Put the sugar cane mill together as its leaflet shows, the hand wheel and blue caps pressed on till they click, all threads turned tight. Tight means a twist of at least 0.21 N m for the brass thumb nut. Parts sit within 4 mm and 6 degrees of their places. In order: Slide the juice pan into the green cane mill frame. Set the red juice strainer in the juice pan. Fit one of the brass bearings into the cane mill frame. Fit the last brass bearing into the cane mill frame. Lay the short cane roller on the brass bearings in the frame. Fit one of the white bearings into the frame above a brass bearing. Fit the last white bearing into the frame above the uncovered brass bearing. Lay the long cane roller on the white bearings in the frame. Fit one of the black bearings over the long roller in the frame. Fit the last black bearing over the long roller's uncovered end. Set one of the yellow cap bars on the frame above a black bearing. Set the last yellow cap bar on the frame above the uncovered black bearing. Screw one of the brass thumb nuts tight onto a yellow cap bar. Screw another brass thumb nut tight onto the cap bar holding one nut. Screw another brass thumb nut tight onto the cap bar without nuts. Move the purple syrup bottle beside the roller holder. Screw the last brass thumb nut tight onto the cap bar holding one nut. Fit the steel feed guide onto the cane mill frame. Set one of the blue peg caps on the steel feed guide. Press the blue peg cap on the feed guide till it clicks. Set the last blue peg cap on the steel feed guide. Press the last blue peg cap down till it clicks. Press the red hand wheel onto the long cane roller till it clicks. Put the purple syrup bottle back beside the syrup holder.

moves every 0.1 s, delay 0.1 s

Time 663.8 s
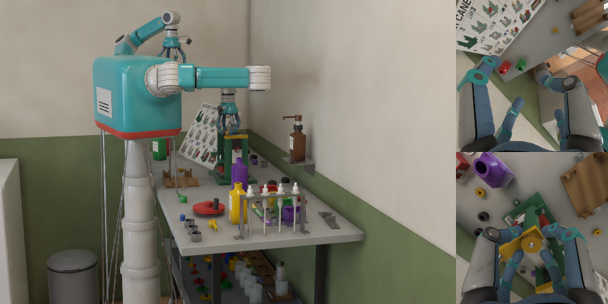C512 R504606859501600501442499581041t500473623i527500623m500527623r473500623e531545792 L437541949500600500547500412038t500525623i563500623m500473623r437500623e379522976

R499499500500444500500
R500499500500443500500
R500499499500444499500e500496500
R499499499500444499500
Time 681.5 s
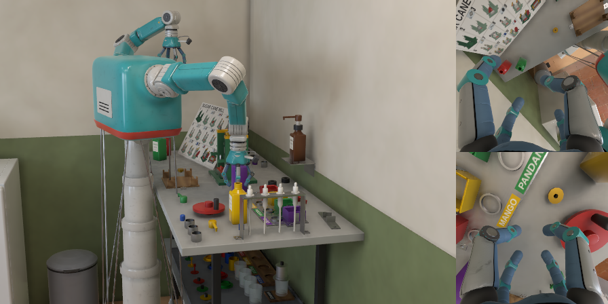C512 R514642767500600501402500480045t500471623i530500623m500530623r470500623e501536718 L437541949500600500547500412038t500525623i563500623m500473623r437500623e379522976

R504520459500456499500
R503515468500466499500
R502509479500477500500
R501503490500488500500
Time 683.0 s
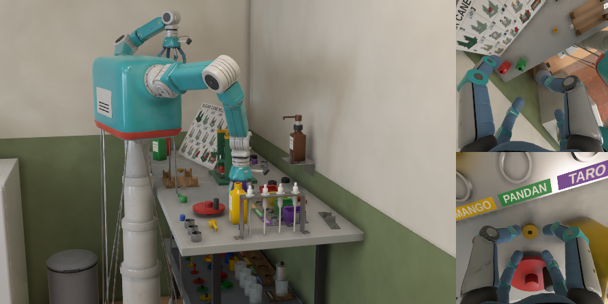C512 R515650753500600500427500432046t500471623i530500623m500530623r470500623e499536716 L437541949500600500547500412038t500525623i563500623m500473623r437500623e379522976

R500512503
R498517501
R499516501
R499512500
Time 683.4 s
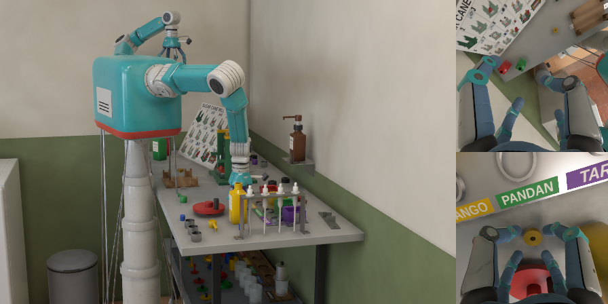C512 R515657754500600500427500432046t500471623i530500623m500530623r470500623e503541718 L437541949500600500547500412038t500525623i563500623m500473623r437500623e379522976

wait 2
R500499500
hold
Rt500504500i496500500m500496500r504500500
Rt500511500i488500500m500488500r511500500
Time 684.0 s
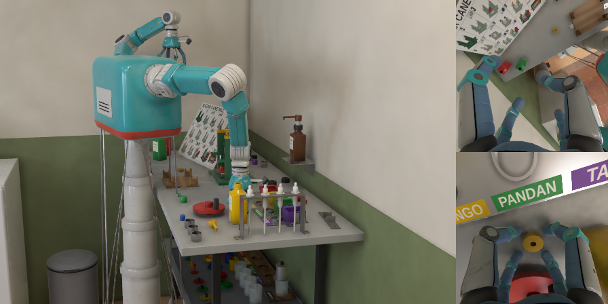C512 R515658754500600500427500432045t500471623i529500623m500529623r471500623e504542719 L437541949500600500547500412038t500525623i563500623m500473623r437500623e379522976

Rt500511500i488500500r511500500
Rt500511500i488500500m500488500r512500500
Rt500502499i496500498m500496498r503500498
Rt500505497i490500495m500491495r508500496
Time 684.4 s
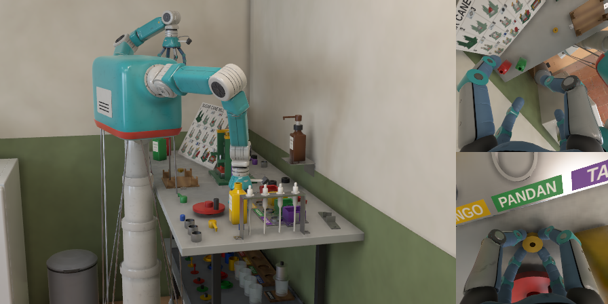C512 R515658754500600500427501432026t500481624i520500624m500521624r480500624e504542719 L437541949500600500547500412038t500525623i563500623m500473623r437500623e379522976

Rt500509494i485500491m500485491r513500492
hold
Rm500487494r512500495
Rt500508496i487500494r511500495
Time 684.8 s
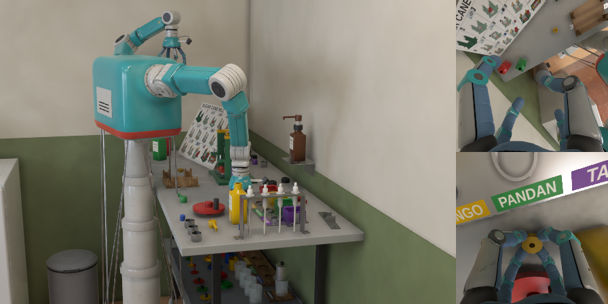C512 R515658754500600500427500432024t500482622i519500622m500519622r481500622e504542719 L437541949500600500547500412038t500525623i563500623m500473623r437500623e379522976

hold
hold
R499491499
R499484499
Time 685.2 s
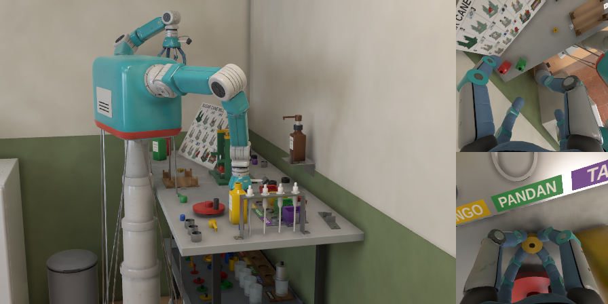C512 R515657754500600500427500432024t500482622i519500622m500519622r481500622e503541718 L437541949500600500547500412038t500525623i563500623m500473623r437500623e379522976

R500481500
R500482501
R500489500t500509496m500486494r513500494
Rt500510495i484500492m500484492r515500493
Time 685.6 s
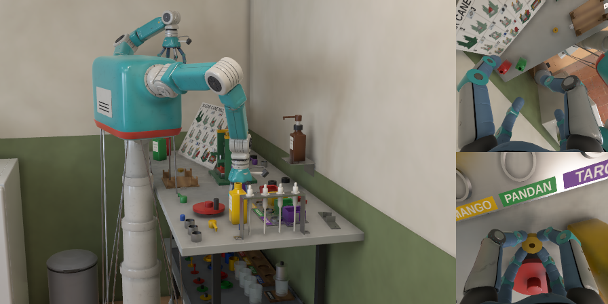C512 R515651754500600500427500432024t500482622i519500622m500519622r481500622e500537717 L437541949500600500547500412038t500525623i563500623m500473623r437500623e379522976

Rt500512494i482500491m500482491r517500492
Ri481500490m500481490r518500491
R500498501
R500494508500499500500
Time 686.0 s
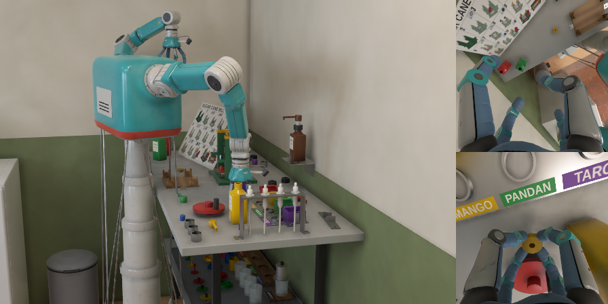C512 R515651754500600500427500432023t500482622i518500622m500519622r482500622e500537717 L437541949500600500547500412038t500525623i563500623m500473623r437500623e379522976

R501489518500497500500
R501483533500495500500
R502477545500494500500
R502473552500494500500
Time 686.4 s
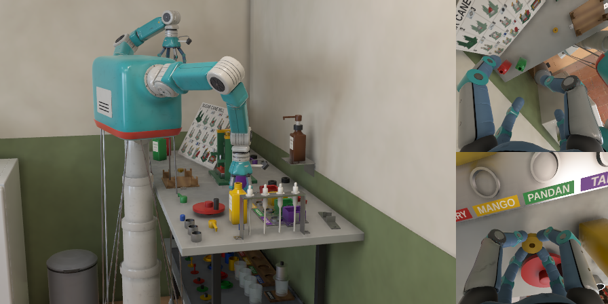C512 R516644767500600500431501427023t500482622i518500622m500519622r482500622e504537719 L437541949500600500547500412038t500525623i563500623m500473623r437500623e379522976

R502472555500493500500
R502472555500493500500
R503471555500493500500
R503471554500493500500e527501535
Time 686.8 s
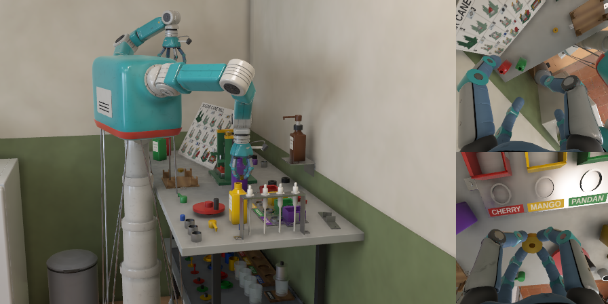C512 R517632791500600500439500421023t500482622i518500622m500519622r482500622e514540730 L437541949500600500547500412038t500525623i563500623m500473623r437500623e379522976

R502471555500493500500
R502471556500493500500
R503472556500493500500
R503472555500493500500
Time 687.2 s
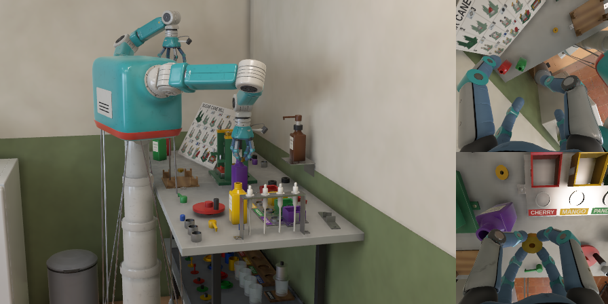C512 R518620815500600500448500415023t500482622i518500622m500519622r482500622e525540748 L437541949500600500547500412038t500525623i563500623m500473623r437500623e379522976

R502471555501493500500
R502471555501493500500
R502471555500493500500e509490550
R502472554500493500500e505489550
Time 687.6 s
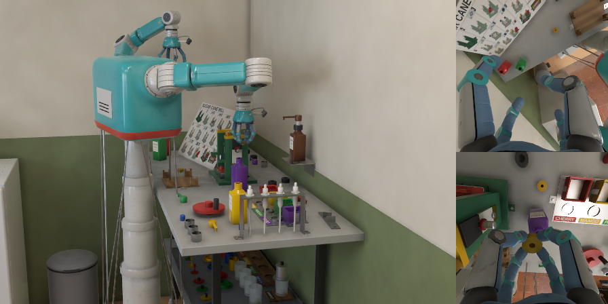C512 R519608839500600500457500410023t500482622i518500622m500519622r482500622e531537770 L437541949500600500547500412038t500525623i563500623m500473623r437500623e379522976

R502472554501493500500
R502477548500494500500
R501484540500495500500
R501492525
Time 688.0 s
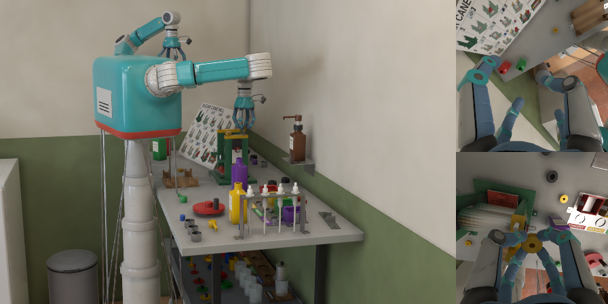C512 R520599862500600500466500406023t500482622i518500622m500519622r482500622e530534789 L437541949500600500547500412038t500525623i563500623m500473623r437500623e379522976

R501498512501498499500
R500500504
R499500500500500500500
R499499499
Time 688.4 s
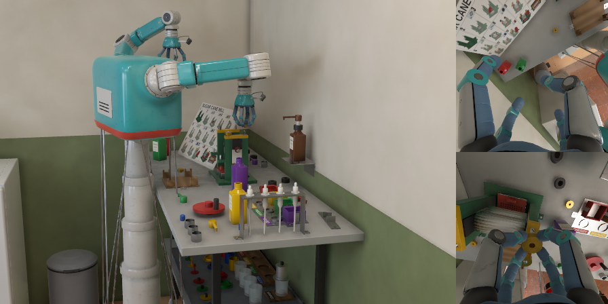C512 R521599864500600500467500405023t500482622i518500622m500519622r482500622e530535792 L437541949500600500547500412038t500525623i563500623m500473623r437500623e379522976

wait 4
R499498499
hold
hold
hold
R499501499t500513493i482499490r517499491
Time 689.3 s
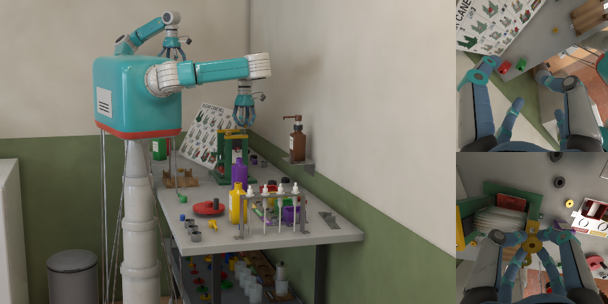C512 R521599864500600500467500406023t500482622i518500622m500519622r482500622e530534792 L437541949500600500547500412038t500525623i563500623m500473623r437500623e379522976

R499504499501500500500
R499506499
R499507500i482499491r517499491
R499507500t500508496i488499495m500488494r511499495
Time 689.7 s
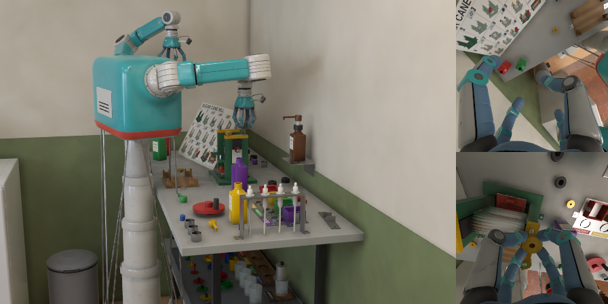C512 R521602863500600501467501406023t500482621i518500622m500519622r482500622e530536792 L437541949500600500547500412038t500525623i563500623m500473623r437500623e379522976

R499506500i489499495r511499495
R499504499i487499494m500487494r512499494
Rt500510495i485499493m500484493r514499493
Rt500512494i483499491m500482491r516499491
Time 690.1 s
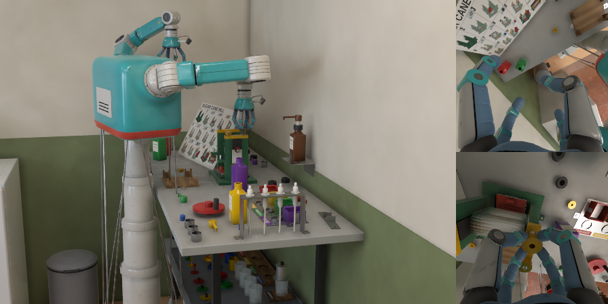C512 R520603864500600501467501406023t500482621i518500622m500519622r482500621e530537792 L437541949500600500547500412038t500525623i563500623m500473623r437500623e379522976

Ri482499491m500481491r517499491
R500503499i482499491r517499491
R500500499i482499492r517499492
R500497500i482499492r517499492
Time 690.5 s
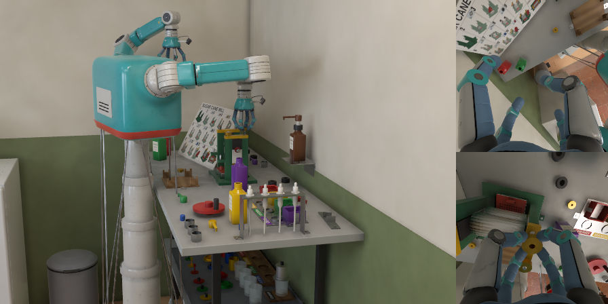C512 R520603864500600501467501406023t500482621i518500622m500519622r482500621e530537792 L437541949500600500547500412038t500525623i563500623m500473623r437500623e379522976

Ri482499491r517499492
R501499500t500510495i485499492m500485492r514499493
R500502500t500508496i488499494m500488494r511499495
R499504500i488499494r511499495
